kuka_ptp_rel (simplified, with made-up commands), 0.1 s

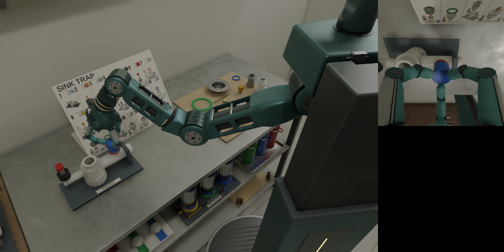R joints -74 54 77 13 -93 165, 219 565 140, 0 0 -100, 7 -100 0, 30, tips 0 -24 137, 19 11 135, -19 11 135. Torso joints 566. Base. Camera -426 358 783, 73 -7 -68, -11 -99 -2

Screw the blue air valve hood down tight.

PTP_REL {A1 1.02, A2 0.56, A3 -0.71, A4 5.36, A5 -1.31, A6 -6.25}
GRIP(37.6)
SET_index({index_x 0.6, index_y 0.3, index_z 1.1})
SET_middle({middle_x -1.3, middle_y 0.2, middle_z 1.1})
